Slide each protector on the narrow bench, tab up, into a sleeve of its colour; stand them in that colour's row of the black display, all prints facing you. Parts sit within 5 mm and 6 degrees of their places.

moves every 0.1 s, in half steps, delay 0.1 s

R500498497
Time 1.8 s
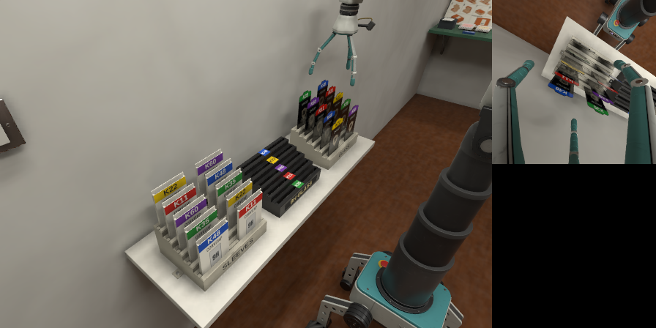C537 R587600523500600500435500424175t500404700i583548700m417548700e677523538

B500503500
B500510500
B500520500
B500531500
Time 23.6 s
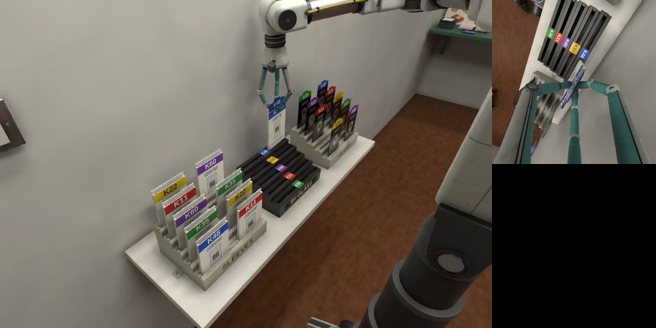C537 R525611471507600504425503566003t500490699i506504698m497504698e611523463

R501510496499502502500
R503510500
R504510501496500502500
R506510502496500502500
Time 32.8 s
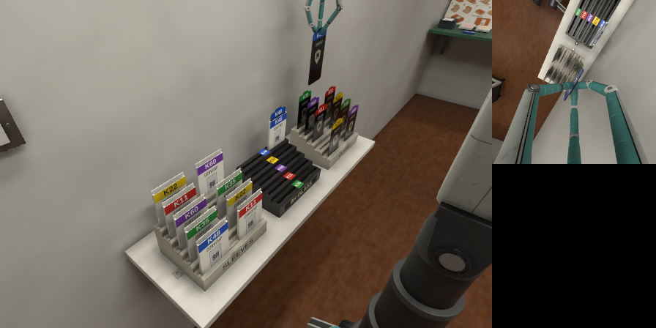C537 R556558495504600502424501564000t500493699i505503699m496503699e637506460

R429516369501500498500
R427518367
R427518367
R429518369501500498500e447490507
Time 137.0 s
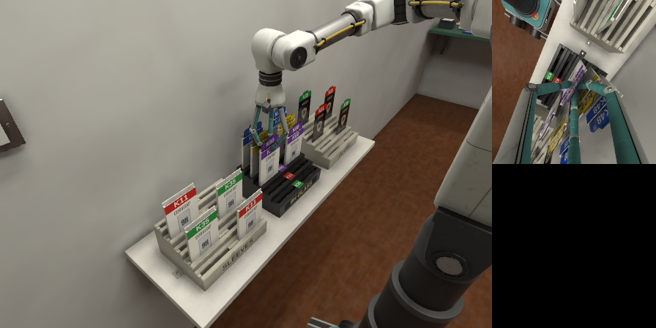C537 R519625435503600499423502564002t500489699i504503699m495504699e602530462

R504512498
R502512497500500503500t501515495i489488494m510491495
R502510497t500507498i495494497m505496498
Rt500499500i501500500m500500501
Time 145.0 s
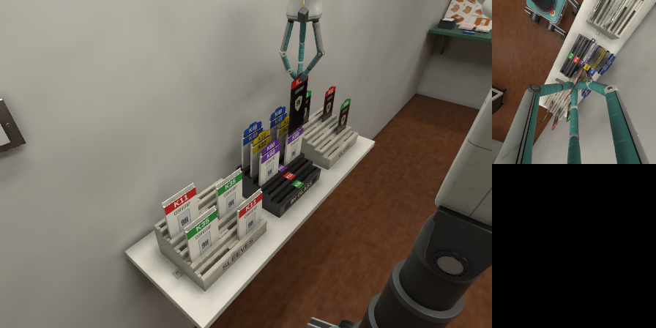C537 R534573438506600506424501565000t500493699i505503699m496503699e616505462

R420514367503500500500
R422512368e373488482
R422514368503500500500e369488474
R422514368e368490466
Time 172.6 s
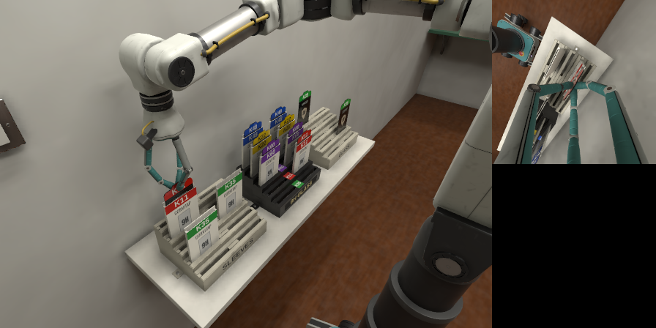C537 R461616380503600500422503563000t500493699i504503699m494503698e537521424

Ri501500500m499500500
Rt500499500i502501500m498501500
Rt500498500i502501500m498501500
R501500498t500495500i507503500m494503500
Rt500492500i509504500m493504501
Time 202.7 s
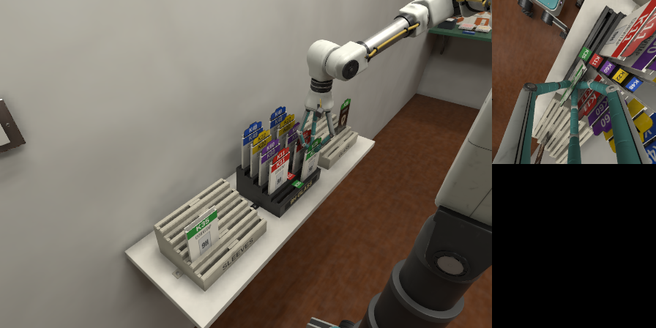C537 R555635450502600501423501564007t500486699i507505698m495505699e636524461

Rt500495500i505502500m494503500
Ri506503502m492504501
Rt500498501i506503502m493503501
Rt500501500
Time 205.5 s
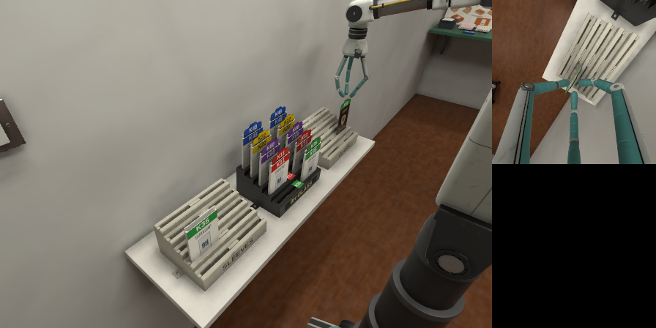C537 R598618518503600497423505564021t500483699i515508699m486509700e656519454

hold
R500514497500500500500
R500530497
R501540496
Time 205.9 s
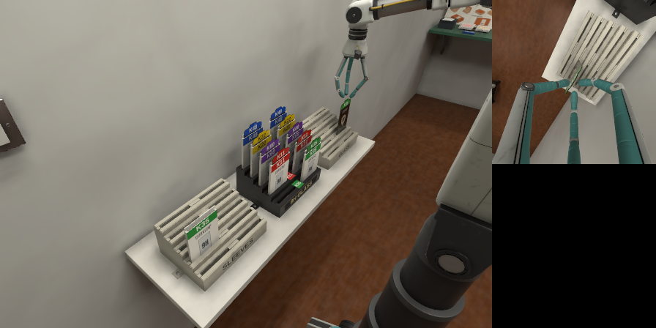C537 R598620518503600497423505564021t500483699i515508699m486509700e655519454

R501538496t500502500i498499500m502498500
R502526494t500504500i496498500m504497500
R502514494t500504500i496498500m504497500
R503504492502500501500t500504500i496498500m505498500
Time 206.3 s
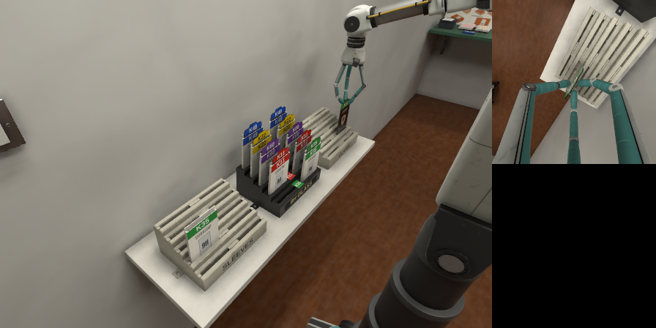C537 R599625518504600497423505564012t500487699i511506699m490506700e654520455

R507500490502500504500t500504500i496497500m505498500
R507498490t500504500i496497500m504497500
R505496494503500502500t500504500i496498500m504497500
Rt500505500i496498500m504497500
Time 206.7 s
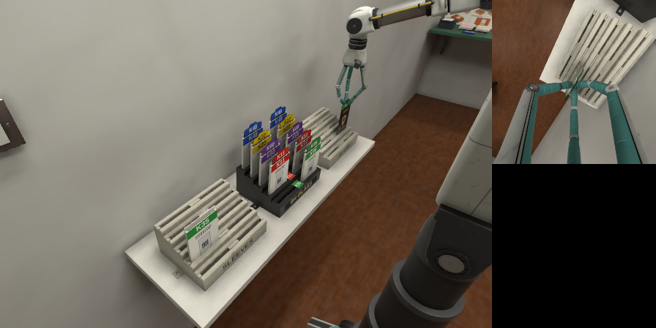C537 R599626517502600498423503564003t500491700i507504700m494504700e656520454

Rt500499500i496497500m500499500
Rt500504498i495497498m506496497
Rt500510496i490493495m512493494
R501490496t500515494i484491491m518490491
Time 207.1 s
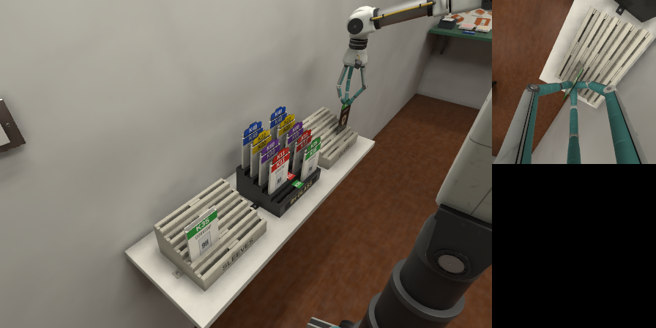C537 R599626517502600499423502564000t500492699i505503700m495503699e657520453

R501474496i484490492
R501458496m517490492
R501446496
R501436496
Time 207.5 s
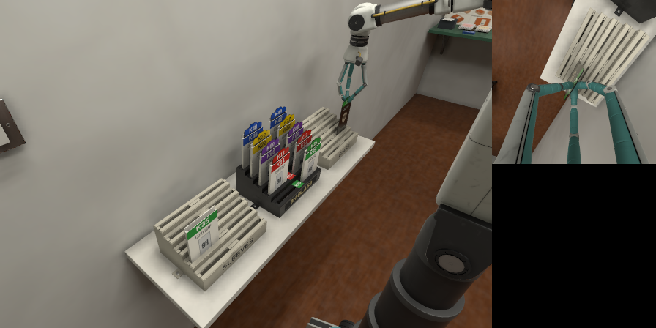C537 R599620517502600499423502564000t500493699i504503699m496503699e658520453

R498424496
R496406492
R492384487
R484368475
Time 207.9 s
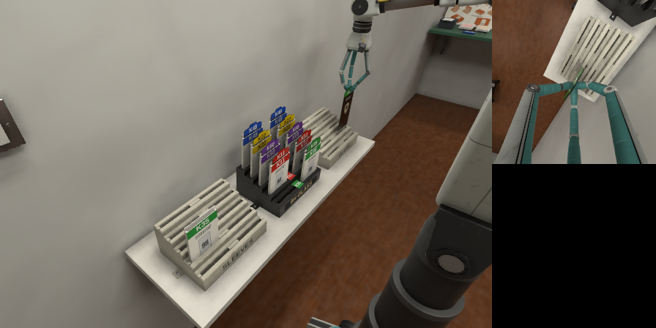C537 R599605516502600499423502564000t500493699i504503699m496503699e661518451

R472360464
R460366447
R445378431
R431400413501500498500
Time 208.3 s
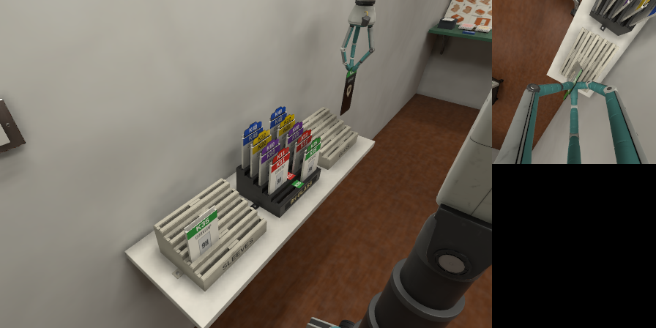C537 R592584508502600499423502564000t500493699i504503699m496503699e663516450

R417422400
R410446390501500498500
R407468385501500498500
R405482381501500498500
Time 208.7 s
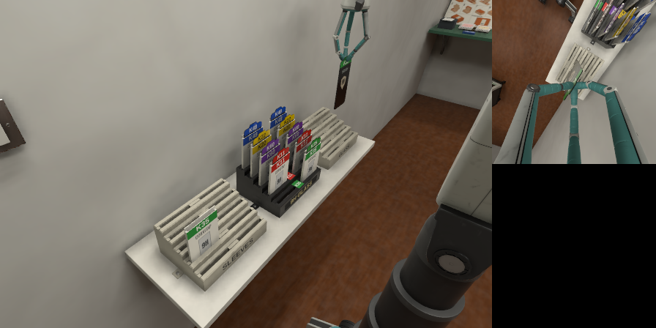C537 R578576491503600501423501564000t500493699i504503699m496503699e660514452

R403492379501500498500e457470518
R403494379501500498500
R403496379
R404496378501500498500
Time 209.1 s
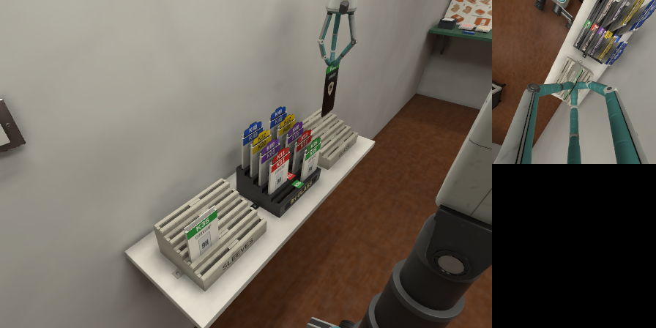C537 R564576475504600502423501564000t500493699i504503699m496503699e651509456

R404498378
R403498379503500500500e410468523
R403498379
R401498378503500500500
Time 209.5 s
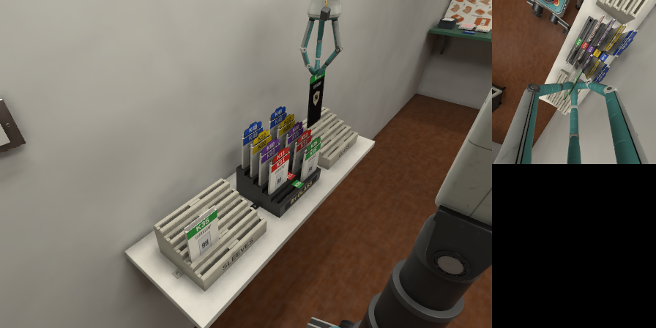C537 R549576456505600504423501564000t500493699i504503699m496503699e636504460

R403498377
R401498378501500498500
R403498379e374470501
R403498379503500500500e370468493
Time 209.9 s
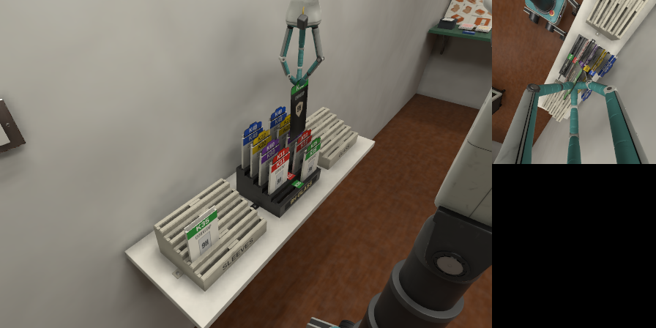C537 R533576437506600505423501564000t500493699i504503699m496503699e615499461

R404498378e369470484
R403498379e364476475
R403498379501500498500e362480466
R403500379e361486458
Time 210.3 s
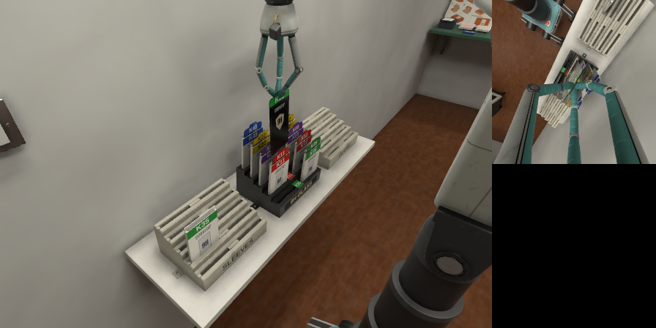C537 R517576419506600507424501564000t500493699i504503699m496503699e592494457

R401498378e365490450
R401498378502500501500e369490441
R403498379e373490432
R404500378
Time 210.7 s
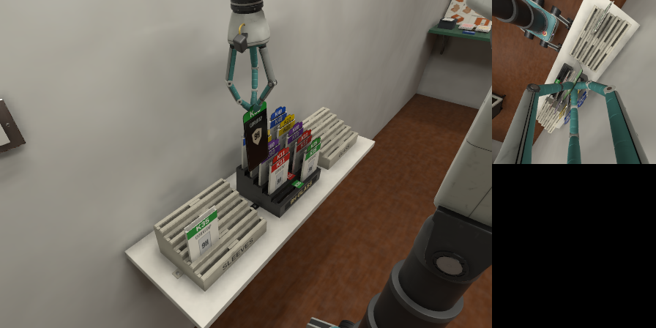C537 R499576398507599508424501564000t500493699i504503699m496503699e569491448

R403500379
R403502379
R405506381
R410514387
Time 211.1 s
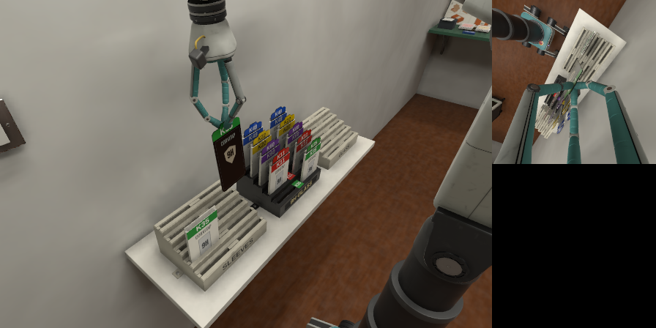C537 R486576381507599508424501565000t500493699i504503699m496503699e550492434

R418522396e413516409
R434530418e431522425
R455534443
R477530468
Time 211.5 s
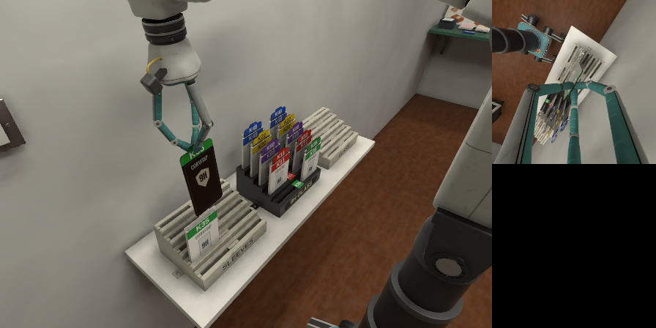C537 R473582366507599508424501565000t500493699i504503699m496503699e538495421

R491518486
hold
hold
hold
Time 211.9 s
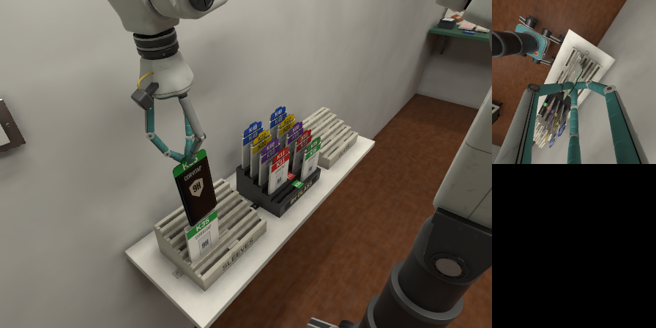C537 R473583365507600507424500564000t500493699i504503699m496503699e536497420

R501500496502500501500
R500502493506498502500
R500506490508498503500
R500508490508498503500
R499510494
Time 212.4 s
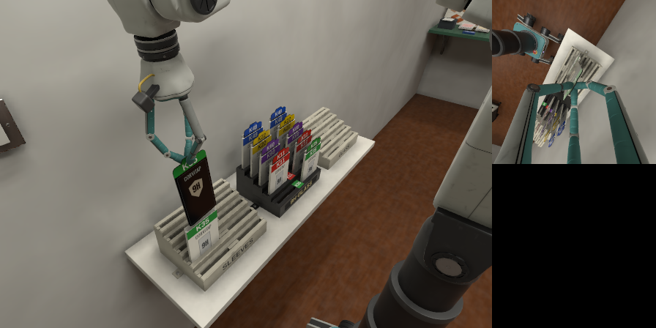C537 R473584365505599510423498564000t500493698i504503699m496503699e536496418

R497510498
R494510501
R493510502
R494510501
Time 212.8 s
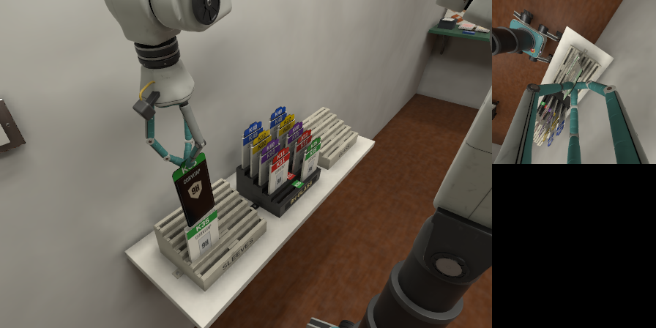C537 R472586365505599511423496564000t500493698i504503699m496503699e535497418

R494510498
R495510494
R496512492
R496512492
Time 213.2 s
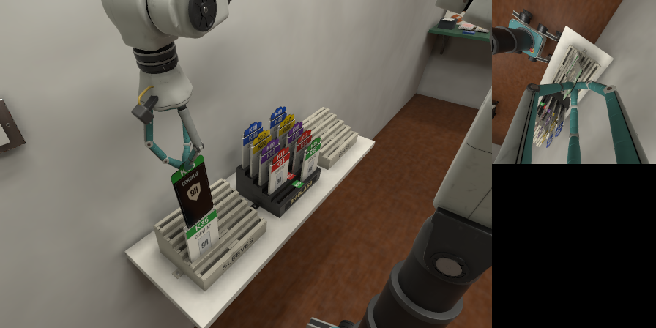C537 R471588365505599511423496564000t500493698i504503699m496503699e534499417

R496512492
R498510493
R500508493
hold
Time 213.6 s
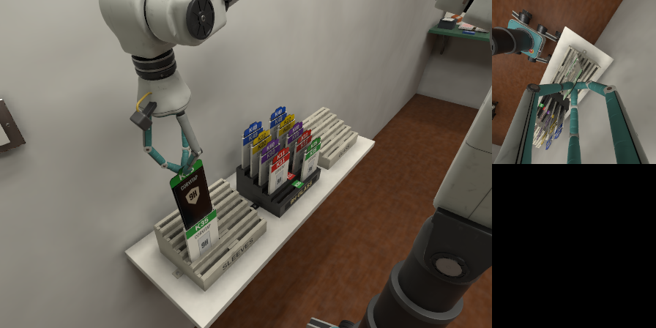C537 R470590365505599511423496564000t500493698i504503699m496503699e534500417

hold
hold
hold
hold
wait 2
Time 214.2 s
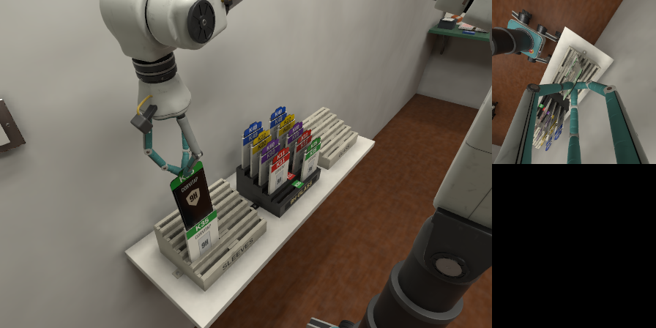C537 R471591364505599511423496564000t500493698i504503699m496503699e534500417

R501500498
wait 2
R509512504495500504500
R518526513491500506500
R524546521487500510500
R525564524487500510500e533536555
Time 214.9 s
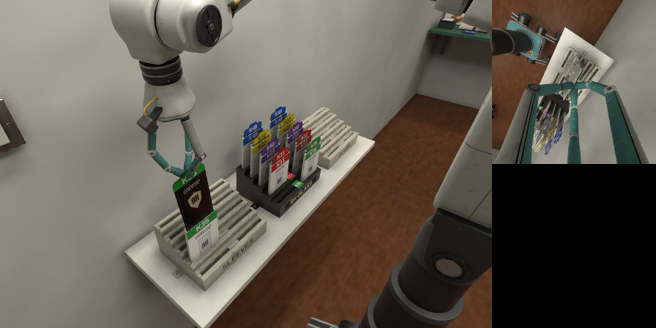C537 R473595367501600507423497564000t500493699i504503699m496503699e537502422

R519590514490500507500e523548540
R511610506494500505500
R506620499
R501616498
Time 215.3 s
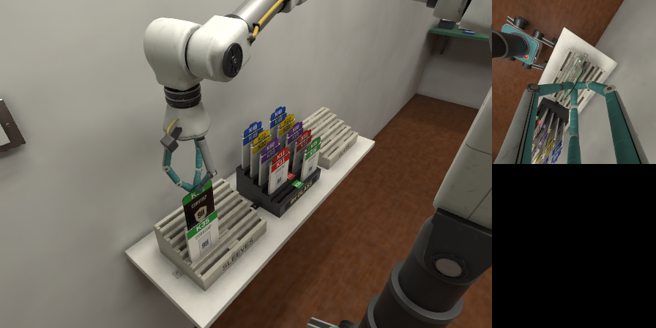C537 R474610368499600503423497564000t500493699i504503699m496503699e539511427

R500594497
R500570497t500510497i488493495m513492495
R500542497t500503499i496497498m504497498
R502522497t500499500i501500500m499500500
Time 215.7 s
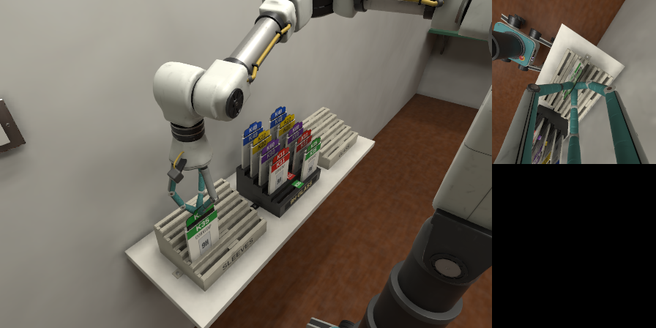C537 R474624368499600503423497564000t500492699i505503699m496503699e538519426

Rt500499500i501500500m499501500
Rt500498500i501501500m499501500
Rt500498500i502501500m498501500
Rt500494500i506503500m494503500
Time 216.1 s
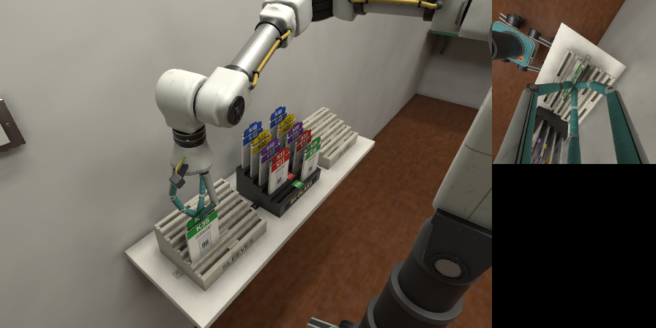C537 R475625368498600503423497564006t500489699i507505699m493505699e538520426

Rt500493500i508504500m492504500
hold
hold
R500498500497500498500
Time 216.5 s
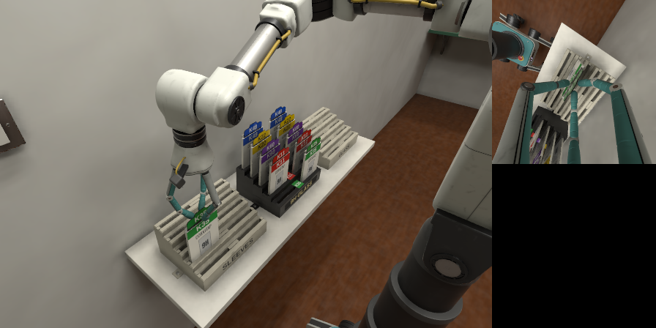C537 R475625368498600503423497564020t500483699i514509699m486508700e538520426

R499500504495500496500i501500500m499500500
R499502504495500496500
R500506503
R500516500
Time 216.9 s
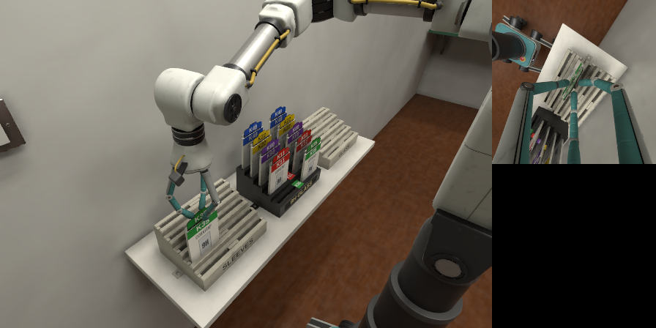C537 R474625369500600500423500564021t500483699i515509699m485509700e539521427

R501526498e496512495
R502534497
R501534496t500501501i498499500m503499500
R502526494t500504501i496498500m505497500
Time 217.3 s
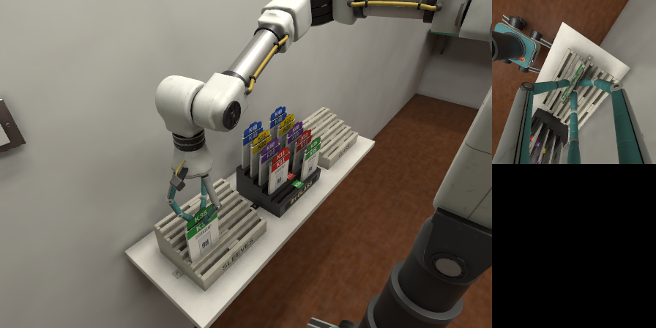C537 R475631369500600500423500564019t500483700i514508699m487508700e538523426

R501514496t500504500i496498500
Rt500506500i496498500m504497500
Rt500506500i496497500m504497500
Rt500501500i496497500m501500500
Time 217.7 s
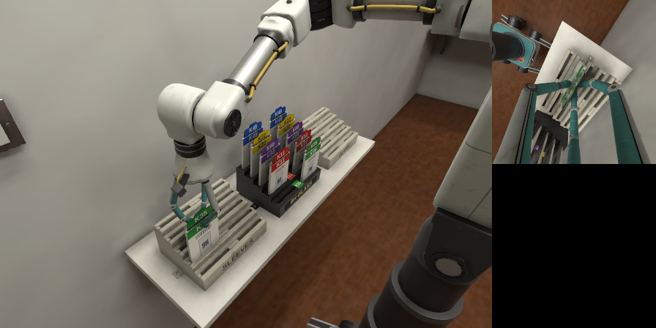C537 R475632369500600500423500564010t500489700i510506700m491506700e538525426

Ri495497500
Ri495497499
Ri495496499
Rt500505498i496496498m505497498
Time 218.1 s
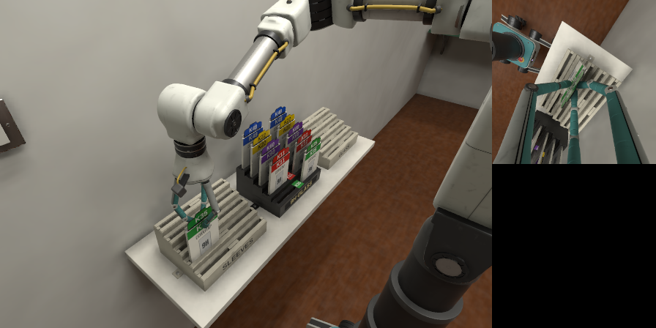C537 R475632369500600500423500564007t500487700i505504700m491506700e538525426

Rt500510496i490493495m511493495
R501492498t500515495i484490492m516490493
R501478498t500515495i484489492
R500464497
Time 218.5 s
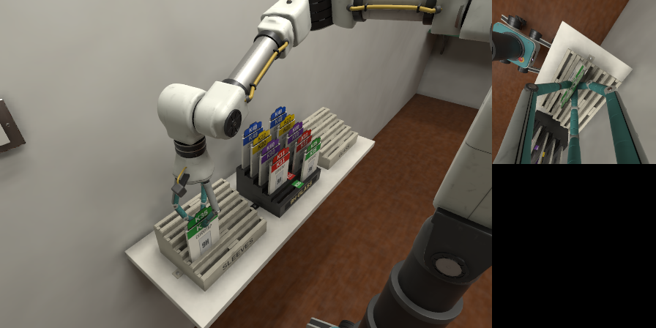C537 R475631369500600500423500564002t500489699i504504699m495504698e538524426

R500452497i485488492
R500442497
R501432498
R506418502
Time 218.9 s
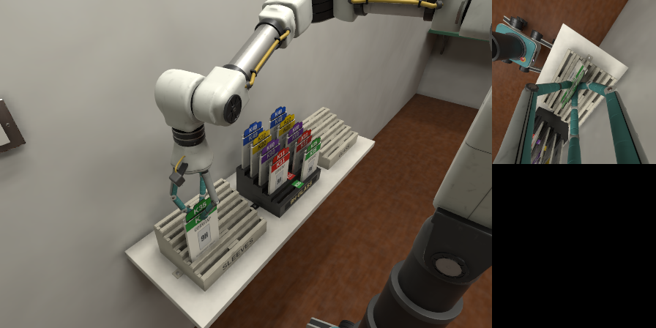C537 R475623369500600500423500564002t500489699i504504699m495504698e539520427

R514400511e518434519
R534398528500500497500
R559410552501500496500
R581438571
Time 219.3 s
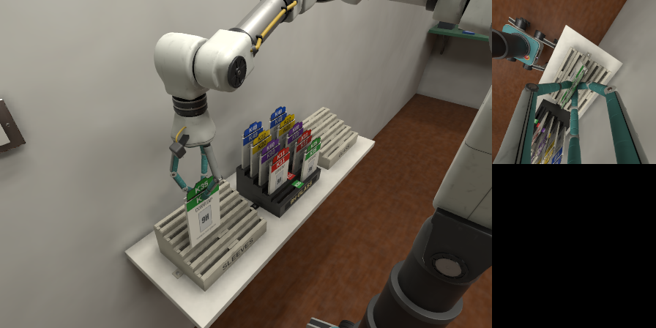C537 R479608373500600500423500564002t500489699i504504699m495504698e544509432

R595468587504500495500
R601494591e595486577
R602510594504500495500e595490569
R603522593502502494500
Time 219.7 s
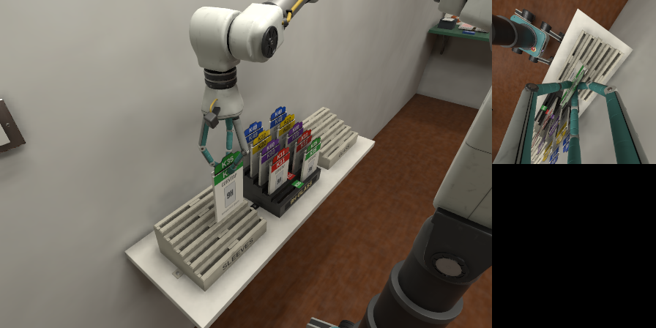C537 R497605390502600502423501564002t500489699i504504699m495504698e559506445

R601526591502500494500
R601530591502500494500
R601532591504500495500
R601536591504500495500e611514546
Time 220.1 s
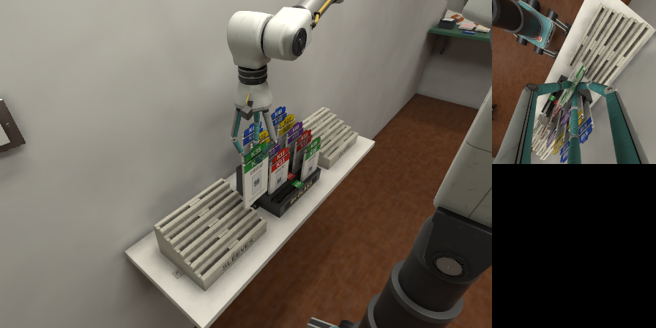C537 R513610405505600503423502564002t500489699i504504699m495504698e576507455

R600540590e613514540
R593542583502500497500i486488492m514490493
R583546573
R566548555
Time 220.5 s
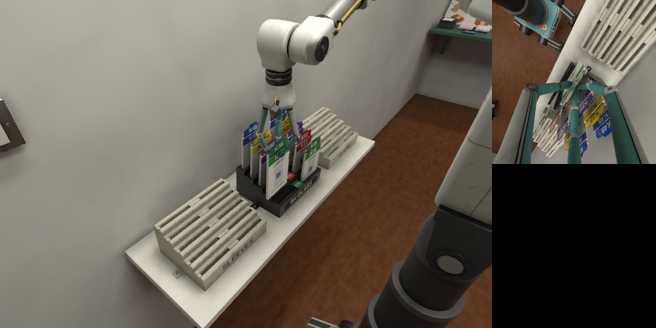C537 R528617419506600503423502564002t500489699i504504699m495504698e593510461

R544544535
R522534517
hold
hold
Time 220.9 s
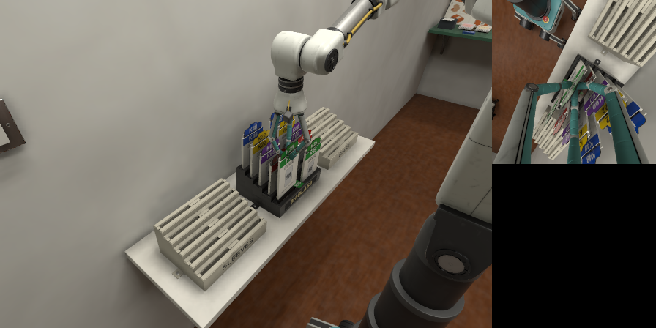C537 R532623422506600504423503564002t500489699i504504699m495504698e599514462

R501500498
hold
hold
R500500497
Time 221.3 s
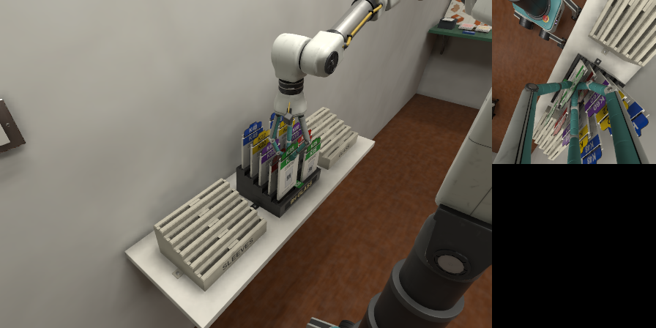C537 R532623423506600504423502564002t500489699i504504699m495504698e599514462

R500504497500498497500
R500508497
R501510496
R499512494
R498510493
